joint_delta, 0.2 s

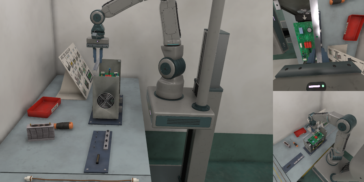R joints 44 7 41 115 -5 60 -91, 452 -38 282, 0 1 -100, 100 0 0, 18. Torso joints 505. Base. Camera 320 1250 639, -6 -92 -38, -100 4 6

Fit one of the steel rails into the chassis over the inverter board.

R497507499506495489505495 B500500500
